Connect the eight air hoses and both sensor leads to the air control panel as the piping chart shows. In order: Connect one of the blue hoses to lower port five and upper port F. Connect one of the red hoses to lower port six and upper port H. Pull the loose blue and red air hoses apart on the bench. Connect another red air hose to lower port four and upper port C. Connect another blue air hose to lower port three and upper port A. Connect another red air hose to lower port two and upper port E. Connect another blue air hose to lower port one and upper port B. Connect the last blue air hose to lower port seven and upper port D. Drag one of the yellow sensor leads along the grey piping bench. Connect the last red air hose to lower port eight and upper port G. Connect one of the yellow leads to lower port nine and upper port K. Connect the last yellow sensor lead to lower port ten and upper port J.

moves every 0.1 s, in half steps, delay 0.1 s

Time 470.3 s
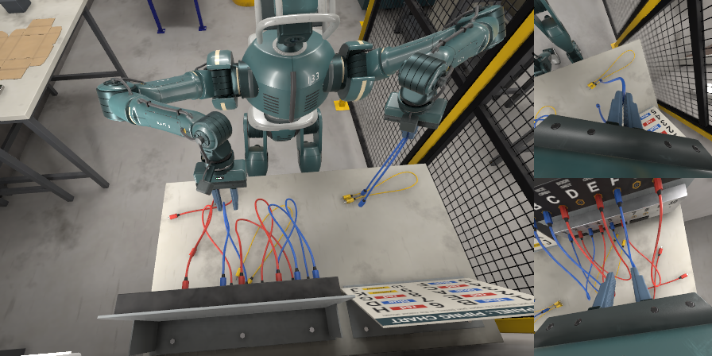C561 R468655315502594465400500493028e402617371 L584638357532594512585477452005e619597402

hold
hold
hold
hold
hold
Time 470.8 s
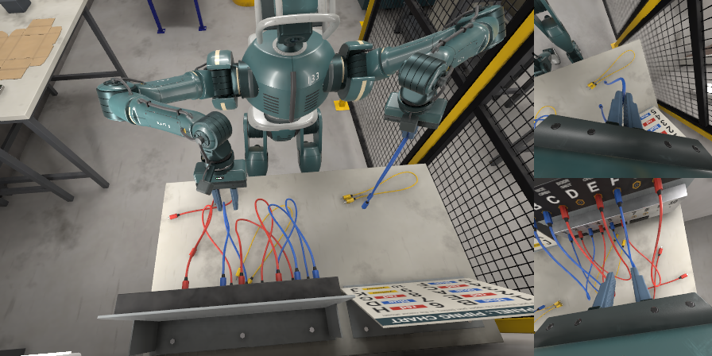C561 R468655315502594465400500493028e402617371 L584638357532594512585477452005e619597402

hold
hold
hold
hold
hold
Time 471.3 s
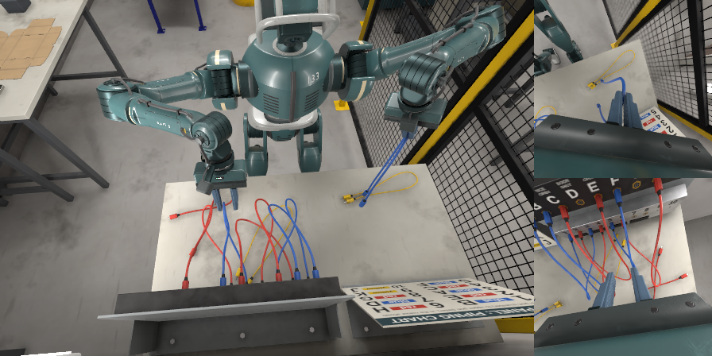C561 R468655315502594465400500493028e402617371 L584638357532594512585477452005e619597402

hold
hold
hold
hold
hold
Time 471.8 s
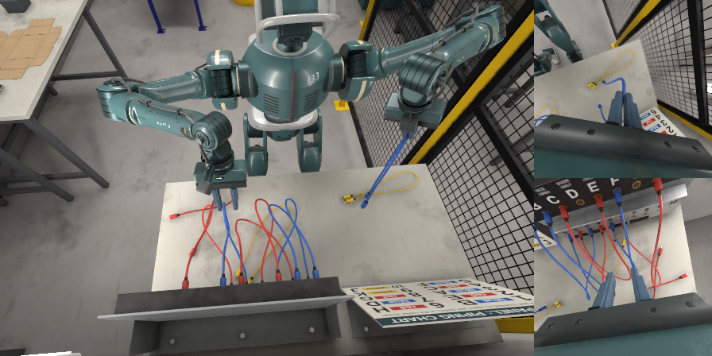C561 R468655315502594465400500493028e402617371 L584638357532594512585477452005e619597402

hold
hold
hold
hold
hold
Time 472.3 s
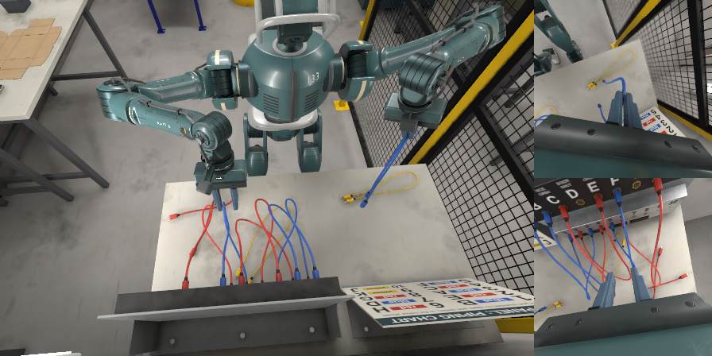C561 R468655315502594465400500493028e402617371 L584638357532594512585477452005e619597402

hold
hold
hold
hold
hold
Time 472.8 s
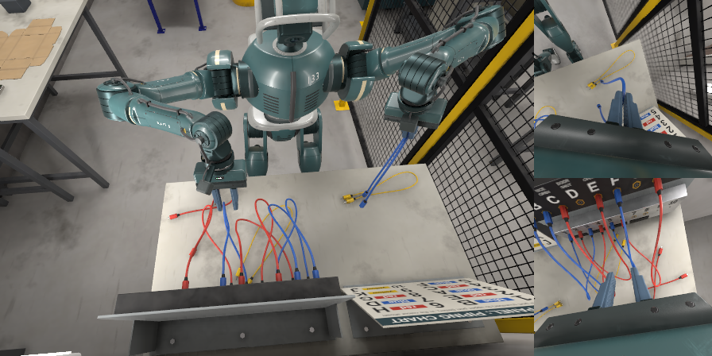C561 R468655315502594465400500493028e402617371 L584638357532594512585477452005e619597402

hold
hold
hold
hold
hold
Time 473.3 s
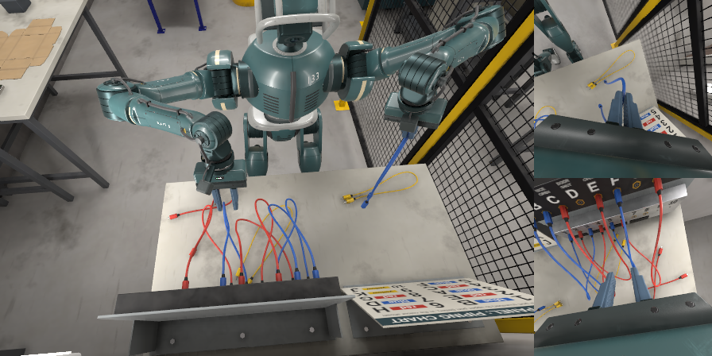C561 R468655315502594465400500493028e402617371 L584638357532594512585477452005e619597402

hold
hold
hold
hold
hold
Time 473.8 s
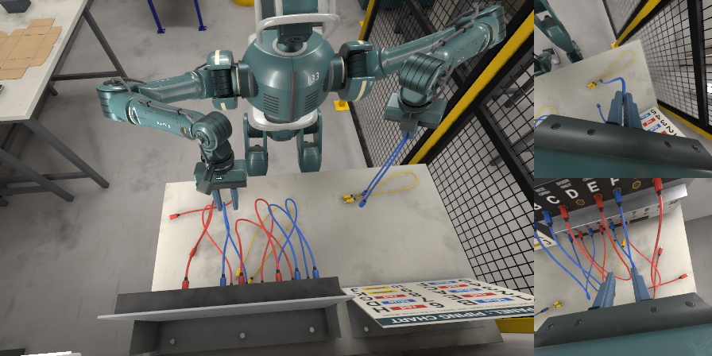C561 R468655315502594465400500493028e402617371 L584638357532594512585477452005e619597402

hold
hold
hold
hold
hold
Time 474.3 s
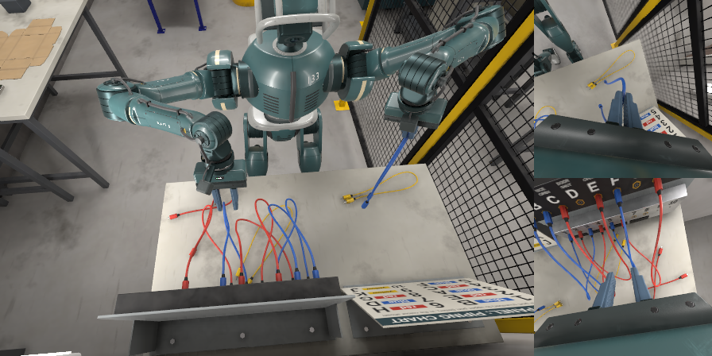C561 R468655315502594465400500493028e402617371 L584638357532594512585477452005e619597402

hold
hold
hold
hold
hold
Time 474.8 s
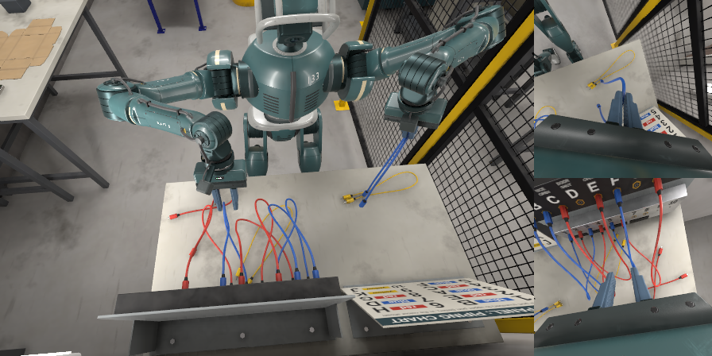C561 R468655315502594465400500493028e402617371 L584638357532594512585477452005e619597402

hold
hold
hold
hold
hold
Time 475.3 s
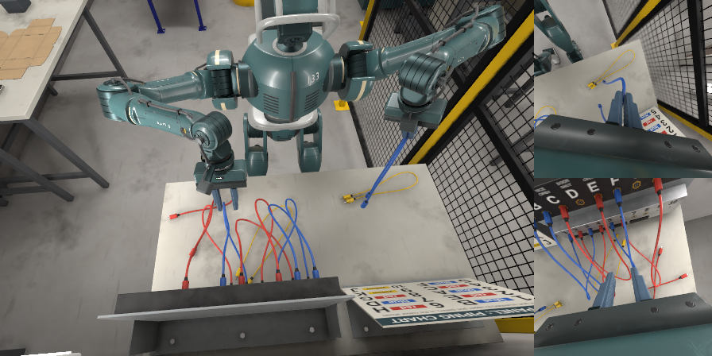C561 R468655315502594465400500493028e402617371 L584638357532594512585477452005e619597402

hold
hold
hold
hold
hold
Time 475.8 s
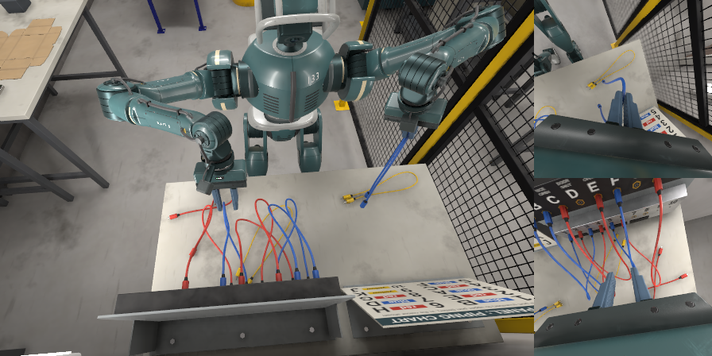C561 R468655315502594465400500493028e402617371 L584638357532594512585477452005e619597402

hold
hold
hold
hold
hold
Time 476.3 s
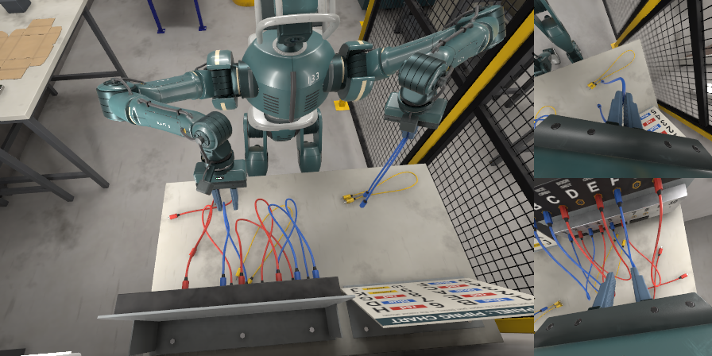C561 R468655315502594465400500493028e402617371 L584638357532594512585477452005e619597402

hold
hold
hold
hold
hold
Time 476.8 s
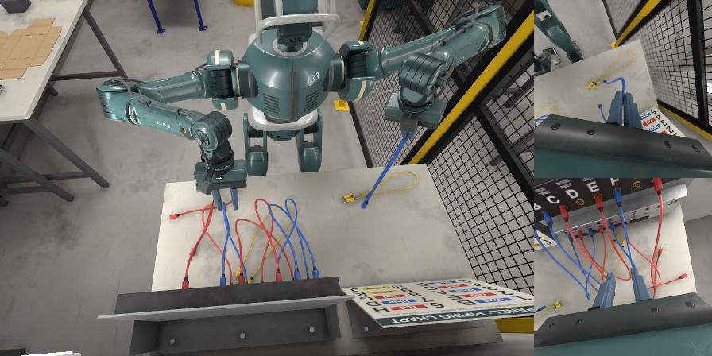C561 R468655315502594465400500493028e402617371 L584638357532594512585477452005e619597402

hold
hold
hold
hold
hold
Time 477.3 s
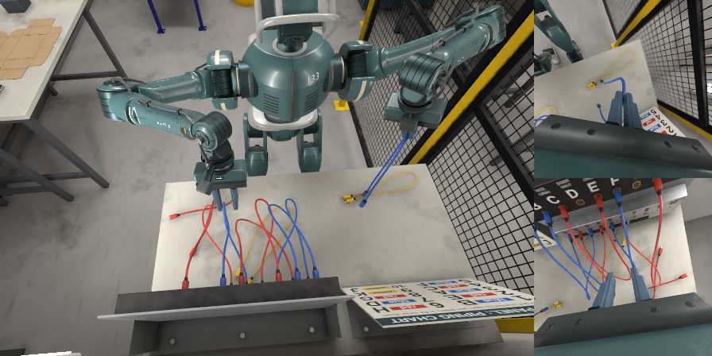C561 R468655315502594465400500493028e402617371 L584638357532594512585477452005e619597402

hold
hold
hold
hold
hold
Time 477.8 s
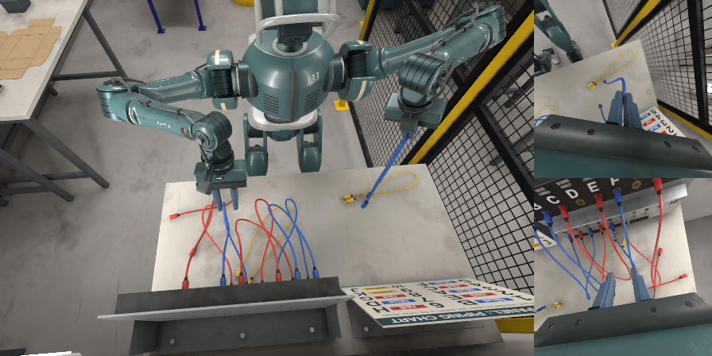C561 R468655315502594465400500493028e402617371 L584638357532594512585477452005e619597402

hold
L488508469500496502500
L473516436500492506500
L459524405499490508500e451496432
L452528390497488510500e440502425
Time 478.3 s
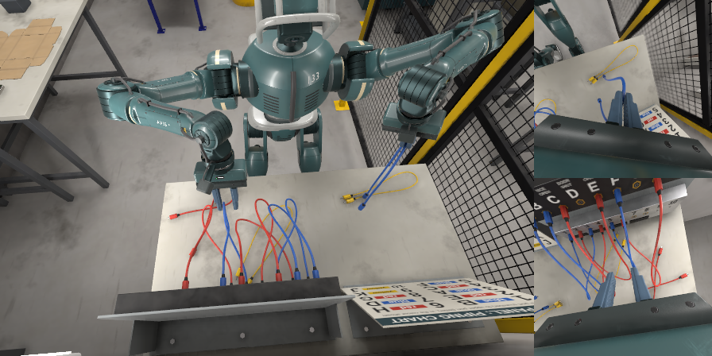C561 R468655315502594465400500493028e402617371 L581640349529595513587480455005e616597397

L442538389497486514500e434512421
L435548405497486514500e437520427
L429560456503490508500e454520446
L427572512510494505500e473518466
L430574555512498503500e489512483
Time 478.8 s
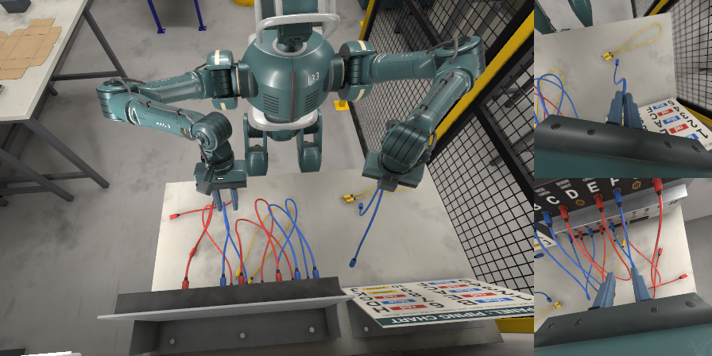C561 R468655315502594465400500493028e402617371 L565652328520596518593488465005e600600378

L436570571512500503500e495508490
L440568576512500501500e495510490
L442570576512500501500e489514483
L446576570512500501500e484516479
L451580562512500501500e480520474
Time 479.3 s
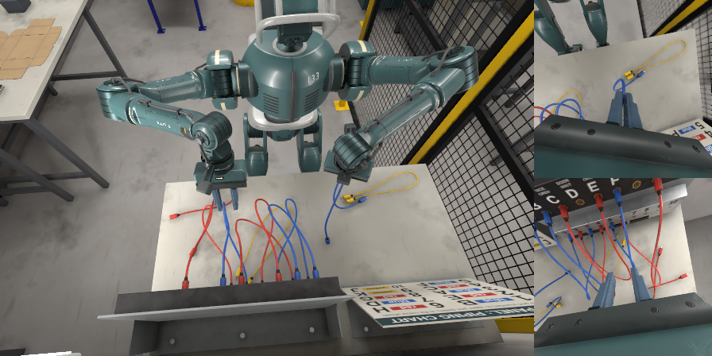C561 R468655315502594465400500493028e402617371 L549670346519594527593491464005e597603374

L457584557514498501500e476530468
L460586551512498501500e475536466
L466590546512500503500e473540466
L471592540512500503500e471542466
L473592536510500501500
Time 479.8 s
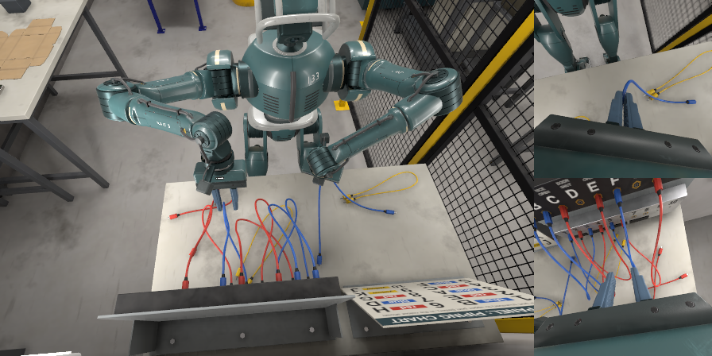C561 R468655315502594465400500493028e402617371 L538693359519591538593496464005e590611366

L473594534510500501500
L473594532510500501500e466562467
L478590530510500501500e466558473
L482576521506500502500e473552480
L489560511502500502523e483540487
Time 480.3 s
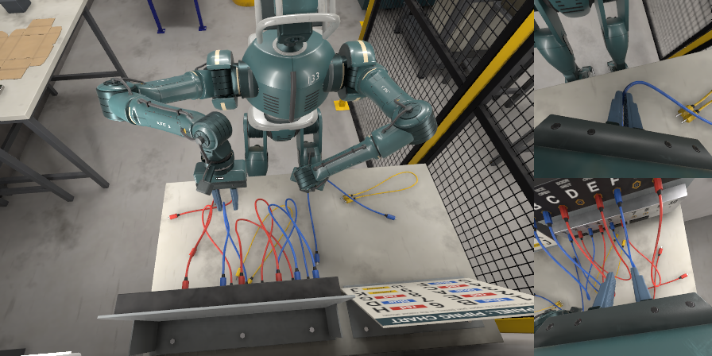C561 R468655315502594465400500493028e402617371 L532717368519587546593499464005e581626357

L496534504
L500512502500500500500
hold
hold
hold
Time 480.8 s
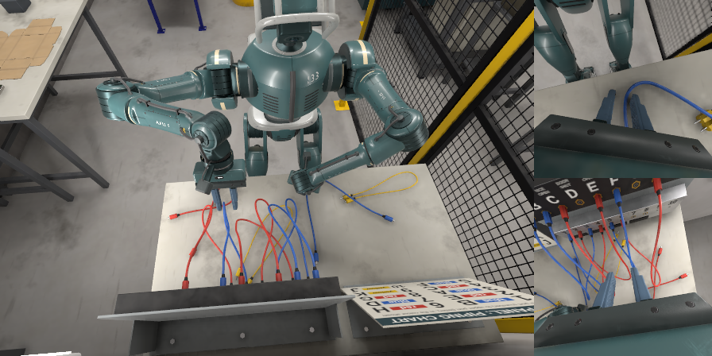C561 R468655315502594465400500493028e402617371 L530723369518587547593500464027e578631355

L506502494
L503478482
L494452469
L485428461e497464508
L483424459e491460509
L487438467
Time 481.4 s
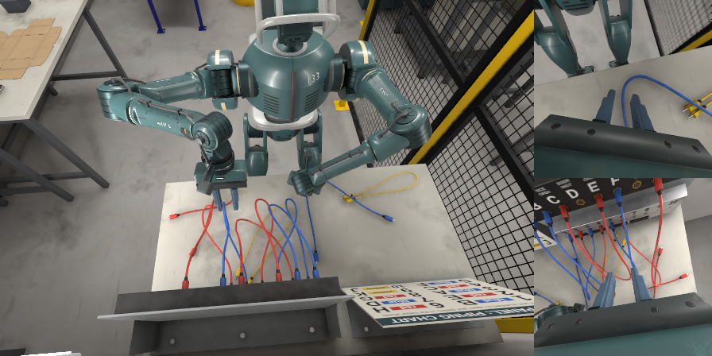C561 R468655315502594465400500493028e402617371 L529714363518587546593500464028e579628356

L492460479
L495478490
L498488494
hold
hold
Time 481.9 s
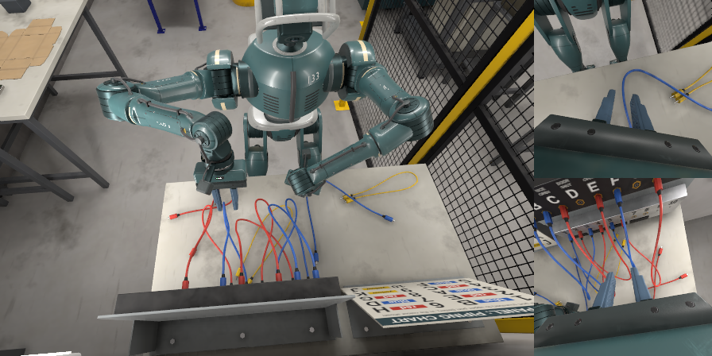C561 R468655315502594465400500493028e402617371 L527704358518587547593500464028e578623357

hold
R504504520 L512482497500470498500
R511508545500500502500 L523462494500438500500
R519510570 L535444491500416500500
R528512584500502504500 L537438489500406500500e619490549
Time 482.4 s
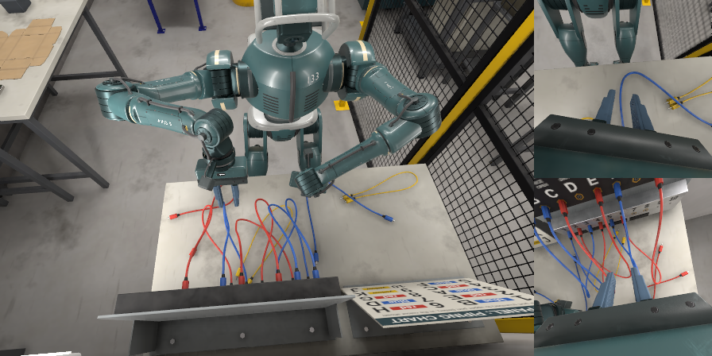C561 R469656319502594465400500493028e401617371 L529700357509587549599499484028e585621359

R537514591500502504500 L539436485500402500500e624496562
R551514590500500504500 L541438483500400500500e613486575
R570512576500500504500 L542436481500400502500e604490584
R584510559500502504500 L544436481500400500500
R597506538500502504500e599450462 L548438478500400500500
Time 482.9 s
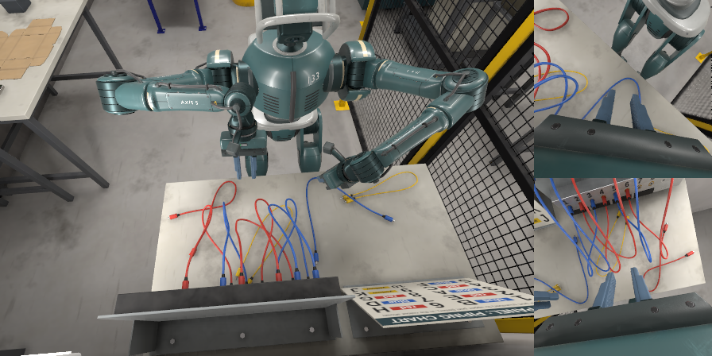C561 R480659341498593464400496494028e406612370 L539684354467587537575500566028e614618377

R605502522500500504500e611454464 L548442476500400500500e573502594
R606502510500500504500e617466467 L550448476500400502500e563512591
R606508502498500504500e617478471 L556456474500400502500e549508590
R601522490498502504500e612492475 L558464474500400502500e538506583
R592538477e604508476 L560470477500400502500e533518569
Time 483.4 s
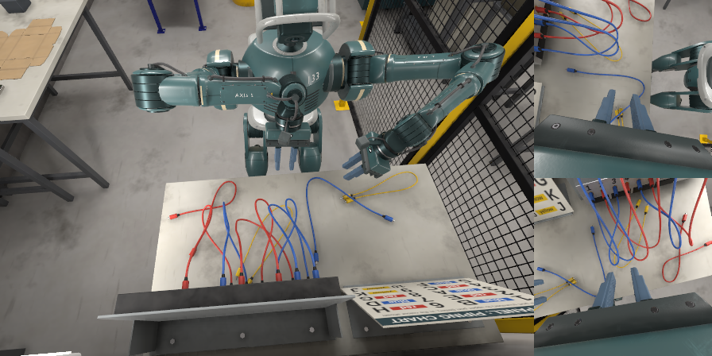C561 R507660347494593463400492495028e435602361 L552670348450587497495501600028e633618401

R575556460498500502500 L562480477502400502500e526528552
R556568446498500504500 L566488475502400500500e521524540
R537578437498500504500 L570496477500400500500e512518527
R525582432498500504500 L572502479498398502500e509518515
R518584429 L574512482500398502500e502504502
